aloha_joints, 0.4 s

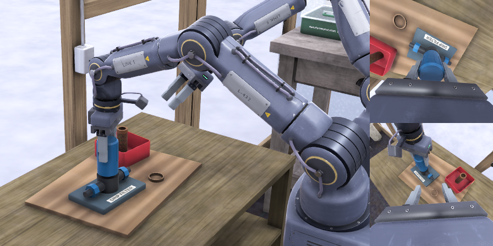R joints 2 39 31 100 132 -20 6, 553 26 246, 46 50 -73, 74 -67 0, 54. L joints -7 59 -8 56 -14 66 27, 635 187 135, 0 0 -100, -31 95 0, 53. Torso joints 538. Base. Camera -222 1300 837, 45 -80 -40, -86 -51 4
[-0.122, 1.033, -0.148, 0.978, -0.244, 1.156, 0.465, 0.48, 0.043, 0.676, 0.545, 1.747, 2.306, -0.351, 0.110, 0.49, 0.538, 0.000, 0.000, 0.000]

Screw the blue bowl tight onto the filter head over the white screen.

[-0.042, 1.038, 0.029, 0.960, -0.402, 1.199, -0.399, 0.43, 0.042, 0.677, 0.545, 1.747, 2.306, -0.351, 0.111, 0.49, 0.538, 0.000, 0.000, -0.001]
